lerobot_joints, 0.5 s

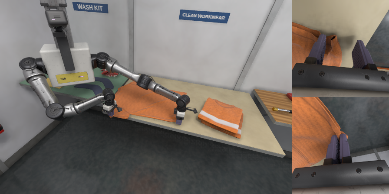R joints 56 -15 -80 87 55 -105 52, 341 210 839, 0 0 -100, 66 -75 0, 4. L joints 61 47 -33 30 51 -87 25, 567 667 830, 1 2 -100, 78 -62 0, 56. Torso joints 283. Base. Camera 1164 105 1555, -75 35 -57, 39 92 5
{"right_j1.pos": 56.2, "right_j2.pos": -14.6, "right_j3.pos": -80.2, "right_j4.pos": 86.8, "right_j5.pos": 55.2, "right_j6.pos": -104.5, "right_j7.pos": 52.4, "right_grip.pos": 4, "left_j1.pos": 60.6, "left_j2.pos": 47.0, "left_j3.pos": -33.4, "left_j4.pos": 29.7, "left_j5.pos": 50.6, "left_j6.pos": -87.4, "left_j7.pos": 25.0, "left_grip.pos": 59, "t1.pos": 282.9, "forward.pos": 0.0, "left.pos": 0.0, "turn_left.pos": 0.0}

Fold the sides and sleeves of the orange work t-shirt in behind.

{"right_j1.pos": 56.2, "right_j2.pos": -14.6, "right_j3.pos": -80.2, "right_j4.pos": 86.8, "right_j5.pos": 55.2, "right_j6.pos": -104.5, "right_j7.pos": 52.4, "right_grip.pos": 6, "left_j1.pos": 60.3, "left_j2.pos": 48.6, "left_j3.pos": -32.7, "left_j4.pos": 35.0, "left_j5.pos": 50.9, "left_j6.pos": -91.1, "left_j7.pos": 27.5, "left_grip.pos": 59, "t1.pos": 283.0, "forward.pos": -0.1, "left.pos": 0.0, "turn_left.pos": 0.0}
